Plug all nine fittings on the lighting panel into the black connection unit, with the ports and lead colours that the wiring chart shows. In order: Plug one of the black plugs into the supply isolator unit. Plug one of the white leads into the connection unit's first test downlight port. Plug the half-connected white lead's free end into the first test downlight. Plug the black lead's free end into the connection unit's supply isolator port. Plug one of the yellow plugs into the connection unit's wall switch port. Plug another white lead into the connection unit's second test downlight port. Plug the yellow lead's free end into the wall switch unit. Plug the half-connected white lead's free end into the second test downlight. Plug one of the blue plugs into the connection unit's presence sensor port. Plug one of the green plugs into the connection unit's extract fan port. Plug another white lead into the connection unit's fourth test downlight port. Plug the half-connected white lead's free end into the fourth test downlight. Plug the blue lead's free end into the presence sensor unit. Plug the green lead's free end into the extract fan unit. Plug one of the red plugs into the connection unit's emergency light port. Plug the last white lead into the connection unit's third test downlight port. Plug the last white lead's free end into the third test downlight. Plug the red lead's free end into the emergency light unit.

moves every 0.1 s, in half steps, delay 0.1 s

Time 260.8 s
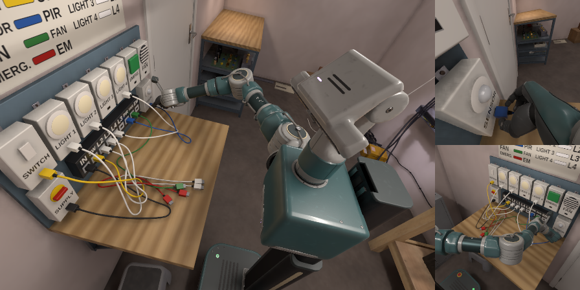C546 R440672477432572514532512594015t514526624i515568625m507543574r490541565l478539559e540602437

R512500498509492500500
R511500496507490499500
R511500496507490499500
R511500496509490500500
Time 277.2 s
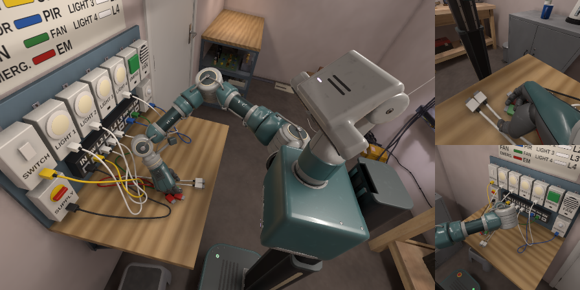C546 R488681363544584532535517408020t515523625i515571625m507544575r490540566l479539559e508597415

R503500499496500505500
R503500499495500507500
R503500499494500508500
R503500499494500508500
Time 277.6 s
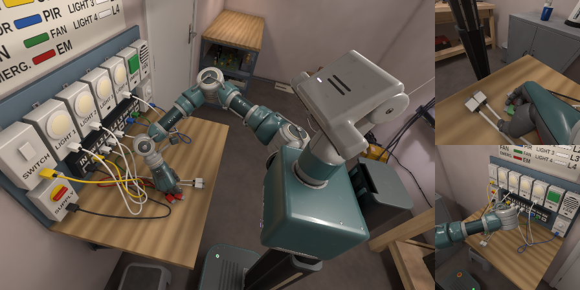C546 R488681363541587529534515407020t515523625i515571625m507544575r490540566l479539559e510597417

R503500497497500507500
R503500497497500507500
R501502498495500507500
R502502501495500507500
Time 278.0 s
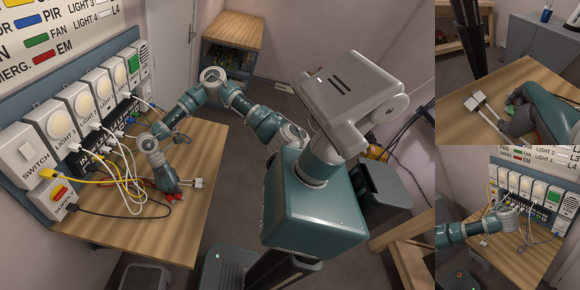C546 R488682363536590526534514407020t515523625i515571625m507544575r490540566l479539559e512597419

R501500507496500505500
R501500513i499500500
R498500521499500502500
R498500525
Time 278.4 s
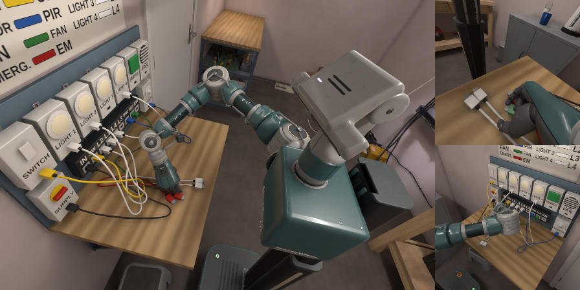C546 R488682365533591524533512407020t515523625i515571625m507544575r490540566l479539559e514597421

R497500527
R499500522i500499500
R500500511
R501498503
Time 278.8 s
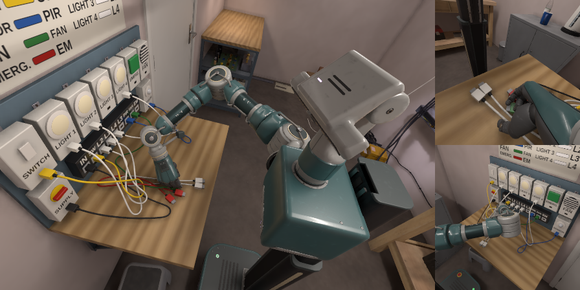C546 R487682370533591523533512406020t515523625i515571625m507544575r490540566l479539559e516598423

R502488496
R501476492
R491470485498500495500
R482472481498498490500
